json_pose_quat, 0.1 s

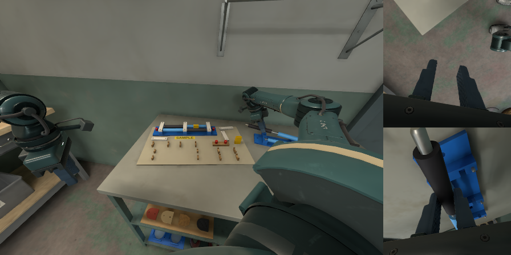R 281 -725 888, -46 -25 -85, 33 -94 10, 20. L 486 57 970, 0 1 -100, -99 16 0, 30. Base. Head -40 34. Camera 97 -57 1287, 63 -53 -56, -65 -76 0
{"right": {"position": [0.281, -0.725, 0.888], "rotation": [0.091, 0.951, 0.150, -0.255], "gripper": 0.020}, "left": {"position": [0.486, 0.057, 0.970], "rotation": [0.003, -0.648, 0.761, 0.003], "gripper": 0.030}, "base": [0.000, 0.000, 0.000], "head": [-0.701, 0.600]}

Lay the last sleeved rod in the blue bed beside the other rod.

{"right": {"position": [0.272, -0.760, 0.879], "rotation": [0.110, 0.938, 0.211, -0.252], "gripper": 0.000}, "left": {"position": [0.486, 0.058, 0.970]}, "head": [-0.700, 0.600]}
